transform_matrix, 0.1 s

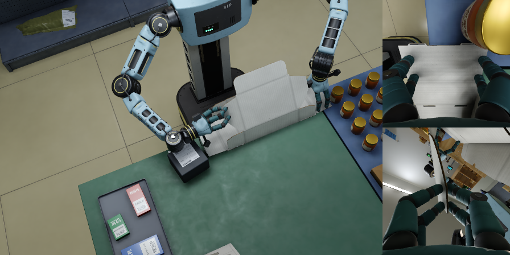R 466 -140 925, -14 99 1, -83 -11 -54, 0, tips 18 -12 128, 19 4 129, -19 6 130, -19 -9 130. L 479 251 795, 0 0 -100, 100 -2 0, 104, tips 19 60 131, 19 -60 131, -19 -59 131, -19 61 131. Base. Camera 1303 -438 2368, -50 9 -86, 37 92 -12
right matrix: 0.537 -0.832 -0.140 0.466 0.082 -0.113 0.990 -0.140 -0.840 -0.543 0.008 0.925; gripper: 0.000; thumb: 0.018 -0.012 0.128; index: 0.019 0.004 0.129; middle: -0.019 0.006 0.130; ring: -0.019 -0.009 0.130
left matrix: 0.020 1.000 -0.001 0.479 1.000 -0.020 -0.002 0.251 -0.002 -0.001 -1.000 0.795; gripper: 0.104; thumb: 0.019 0.060 0.131; index: 0.019 -0.060 0.131; middle: -0.019 -0.059 0.131; ring: -0.019 0.061 0.131
base: 0.000 0.000 0.000

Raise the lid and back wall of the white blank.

right matrix: 0.228 -0.963 0.141 0.532 0.057 0.158 0.986 -0.139 -0.972 -0.217 0.091 0.943; thumb: 0.018 -0.009 0.127; index: 0.019 -0.004 0.125; middle: -0.019 -0.013 0.120; ring: -0.019 0.000 0.127
left matrix: 0.023 1.000 0.002 0.480 1.000 -0.023 0.002 0.251 0.002 0.001 -1.000 0.785; gripper: 0.103; thumb: 0.018 0.060 0.131; middle: -0.019 -0.057 0.132; ring: -0.019 0.063 0.131
base: 0.000 0.000 -0.001
